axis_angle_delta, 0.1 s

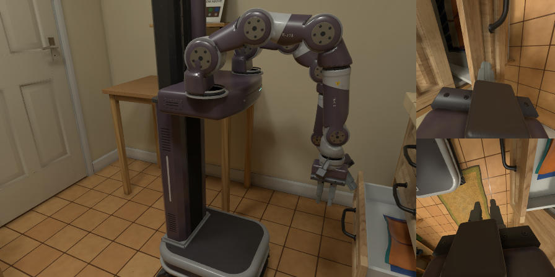R 429 -121 646, 0 0 -100, 100 -1 0, 22. L 518 164 554, 64 -24 -73, -68 26 -68, 0. Base. Camera 438 -946 1167, -41 83 -38, 90 44 -2

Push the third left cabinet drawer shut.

right position: 0.0 0.0 0.0
left position: 2.6 0.0 0.3; rotation: -0.19 -0.98 0.00 2.5
base: 0.0 0.0 0.0
